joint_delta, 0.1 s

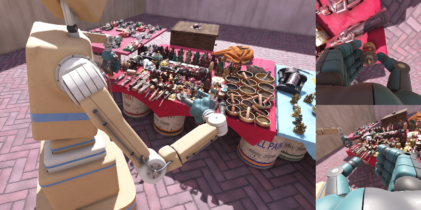R joints 33 24 87 101 -75 39, 613 -67 657, 16 98 -14, 92 -20 -34, 49, tips 0 -39 180, 43 36 183, 14 36 183, -14 36 183, -43 36 183. L joints 1 79 59 87 -74 -7, 353 779 492, -1 0 -100, -91 -41 1, 43, tips 0 39 180, 43 -30 184, 14 -30 184, -14 -30 184, -43 -30 184. Torso joints 189. Camera 80 -767 1207, 35 74 -57, 91 -41 4

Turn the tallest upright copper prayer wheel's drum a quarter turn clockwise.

R500501501501500500500t500500500i500500500m500500500r500500500l500500500 L500500501500500501501t500501500i500499500m500499500r500499500l500499500
